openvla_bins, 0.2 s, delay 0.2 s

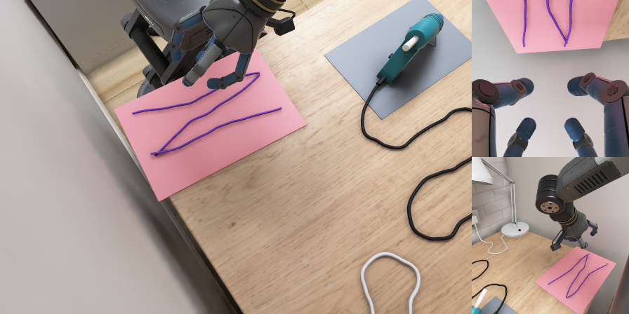R -56 -127 532, -60 48 64, -22 66 -71, 46, tips 0 -30 123, 30 0 123, 0 29 123, -29 0 124. Camera 1515, 0 -32 -95

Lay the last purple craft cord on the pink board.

done
